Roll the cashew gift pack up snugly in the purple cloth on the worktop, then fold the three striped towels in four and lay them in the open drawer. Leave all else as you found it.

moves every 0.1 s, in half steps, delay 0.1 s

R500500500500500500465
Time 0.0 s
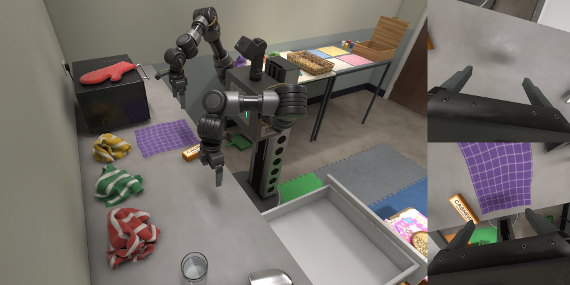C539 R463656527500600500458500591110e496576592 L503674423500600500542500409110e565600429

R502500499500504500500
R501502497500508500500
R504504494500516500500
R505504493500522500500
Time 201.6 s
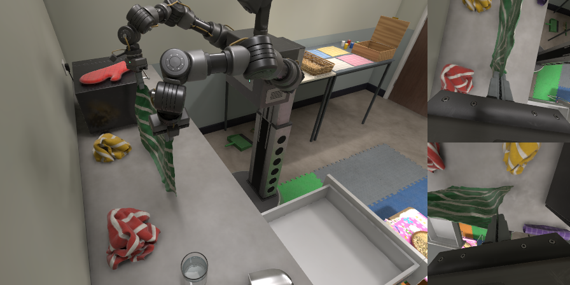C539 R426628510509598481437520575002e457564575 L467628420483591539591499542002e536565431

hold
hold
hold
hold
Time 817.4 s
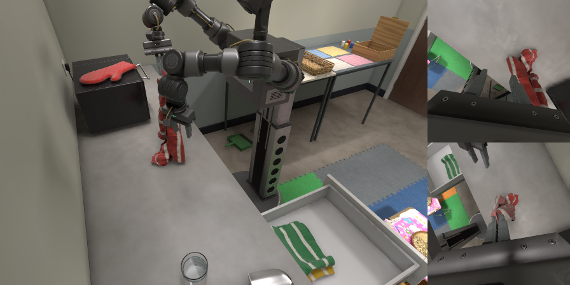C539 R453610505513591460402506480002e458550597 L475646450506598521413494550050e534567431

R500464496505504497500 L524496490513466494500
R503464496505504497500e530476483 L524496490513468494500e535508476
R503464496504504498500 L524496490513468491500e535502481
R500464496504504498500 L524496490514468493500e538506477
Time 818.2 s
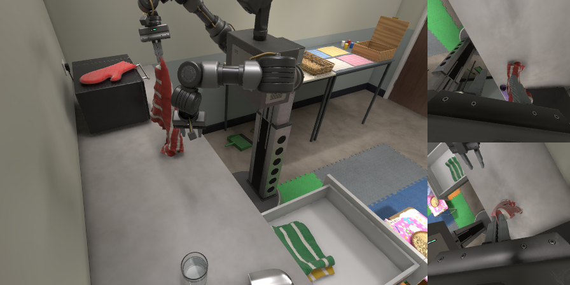C539 R453595503516593466402512486002e469543588 L485645447500591542400498502050e548573420

R503476496502510495500 L512510516522474509500
R503478496500510496500 L510512520523476511500
R500478496500510496500 L506512522523476511500
R500478496500510496500 L507514523524474513500
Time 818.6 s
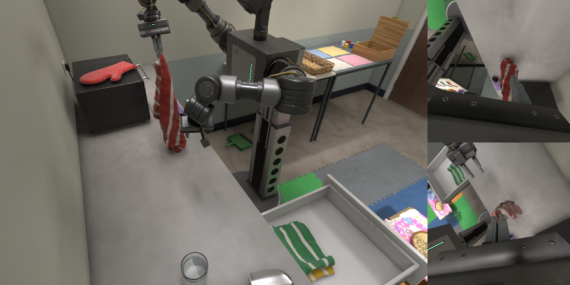C539 R453591502516592465401514492002e472542586 L487647449488584553401494486050e560583411

R500478496502510495500 L508512521524474513500
R502478495503510496500 L510512520526474512500
R504478494501510497500 L509512518524476513500
R503478496500512496500 L509512518524476513500
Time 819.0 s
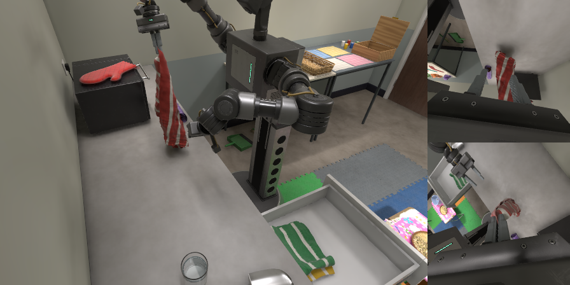C539 R453586500516592465402517500002e475541582 L489650454469571563407490465050e574595406

R501478497500512496500 L508512521524474513500
R499478498502510495500 L508512521524474513500
R500478496500510496500 L509512518524476513500
R502478495500510496500 L510512515524476513500
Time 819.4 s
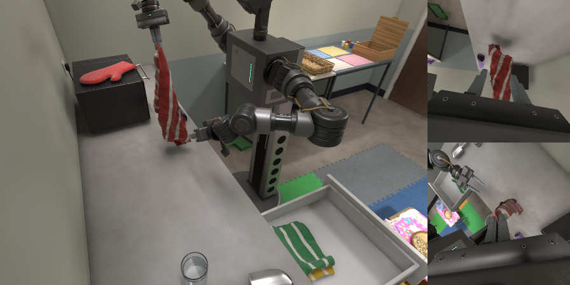C539 R453582500517592464402520507002e478540580 L490652458452557566415490448050e587605405

R502478495500512496500 L510512515524474513500
R500480496502510495500 L509510518523474511500
R500478496502510495500 L509510518523474511500
R500478496500510496500 L509510513523476511500
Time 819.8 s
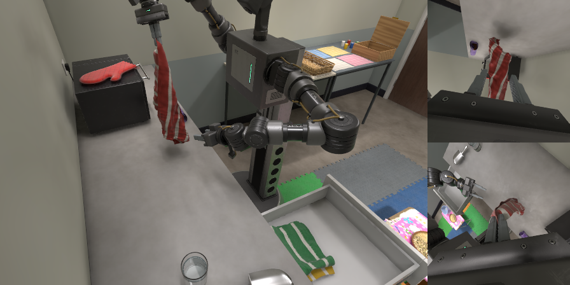C539 R454578499517592464404524514002e481540577 L492655461437542565427493433050e598611406

R500482496501510497500 L510510511521480512500
R501486497501508497500 L507508510518482509500
R501488497501506497500 L506506508514486506500
R500492500 L503504505509490505500
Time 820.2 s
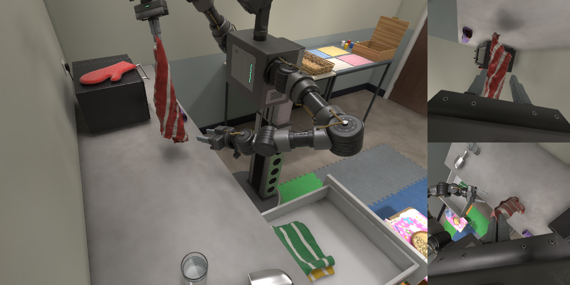C539 R454574498517591463405526520002e484540573 L494657463425529560437499422050e604615407

hold
R498498501
hold
hold
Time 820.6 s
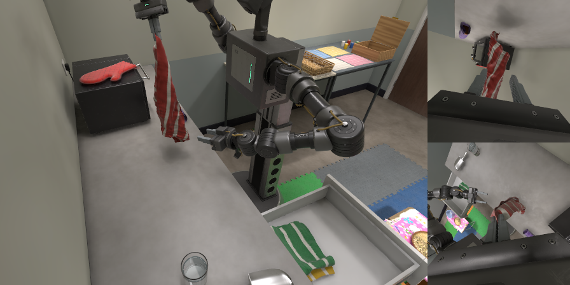C539 R454573497517591463406526521002e485540573 L494657464423526558440500420050e605616407

hold
hold
hold
L499500503
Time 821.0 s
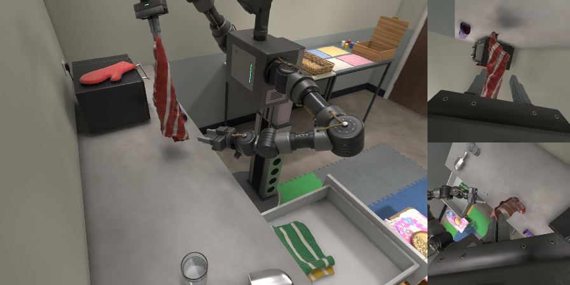C539 R454573497517591463406526521002e485540572 L494657464423526558439500420050e605616407

hold
L499500503
hold
hold
hold
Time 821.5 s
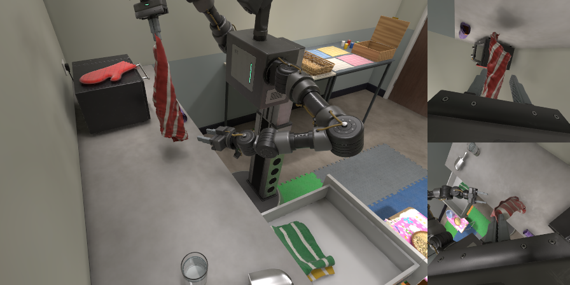C539 R454573497517591463406526521002e485540572 L494657464423526558439500420050e605616407

hold
hold
hold
hold
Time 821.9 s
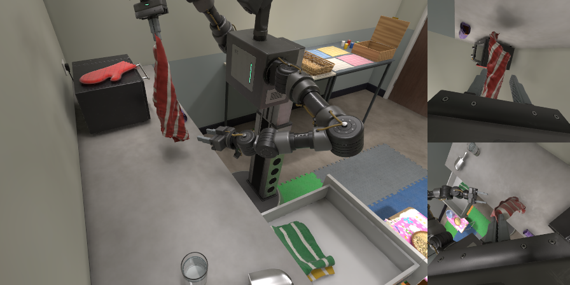C539 R454573497517591463406526521002e485540572 L494657464423526558439500420050e605616407

hold
hold
hold
hold
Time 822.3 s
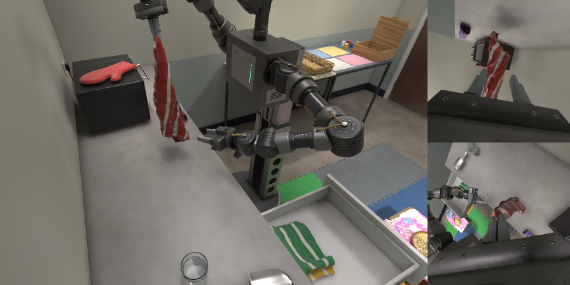C539 R454573497517591463406526521002e485540572 L494657464423526558439500420050e605616407

hold
hold
hold
hold
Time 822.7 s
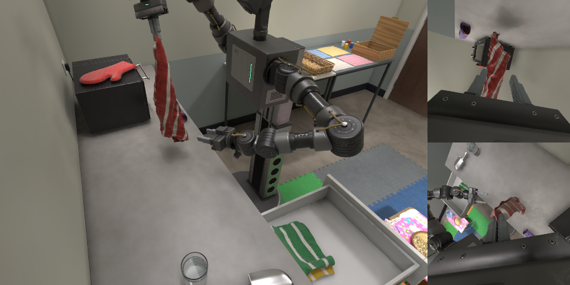C539 R454573497517591463406526521002e485540572 L494657464423526558439500420050e605616407

hold
R501500502498498501500
R501500502497492504500
R501500502498486505500
R500498500497480508500
R500498500495474512500
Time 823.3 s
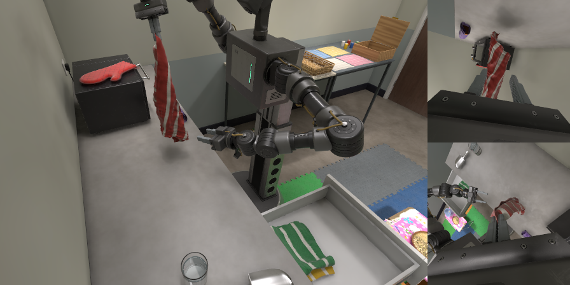C539 R454573498517591463404524516002e485539573 L494657464423526558439500420050e605616407

R500498500493470512500
R501500502493466512500
R501500502494466514500
R499498503494466514500
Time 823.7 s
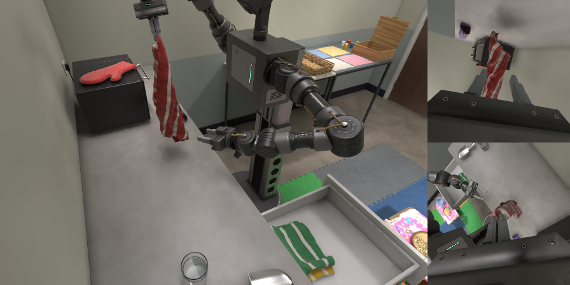C539 R454573497517591463401517495002e484538575 L494657464423526558439500420050e605616407

R500498500494466514500
R500500500493466512500
R500500500493468512500
R501500502493468512500
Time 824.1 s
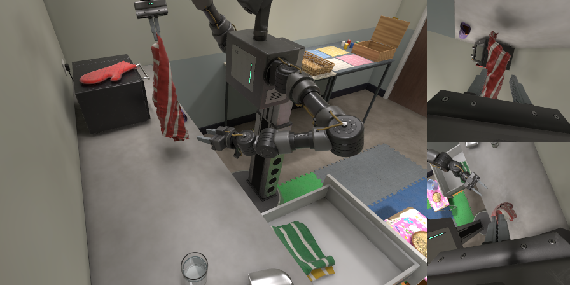C539 R454573497517591463404507475002e484538578 L494657464423526558439500420050e605616407

R499498503494466514500
R501500502494466514500
R500500500494466514500
R500500500494466514500
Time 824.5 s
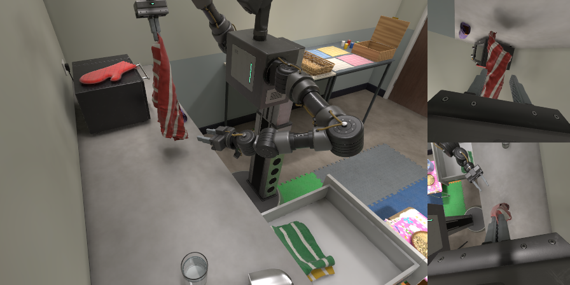C539 R454573498517591463413496450002e483537580 L494657464423526558439500420050e605616407

R500500500495466513500
R500498500495468512500
R500498500493468512500
R500500500493466512500
